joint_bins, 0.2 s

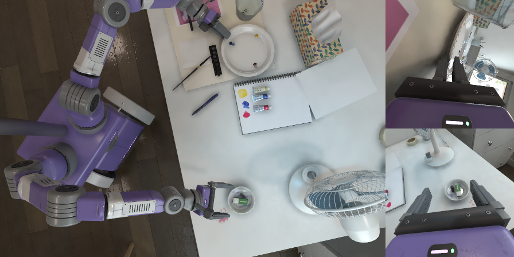R joints -37 55 -14 74 99 -6 77, 679 150 894, 79 37 -49, 42 -91 0, 94. L joints -77 -50 -134 69 38 48 158, 335 713 768, 91 -1 -41, 41 0 91, 17. Torso joints 26. Camera 463 262 1825, -3 4 -100, 84 54 0

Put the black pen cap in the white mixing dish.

128 128 128 128 128 128 128 255 137 135 129 132 128 135 130 155 128
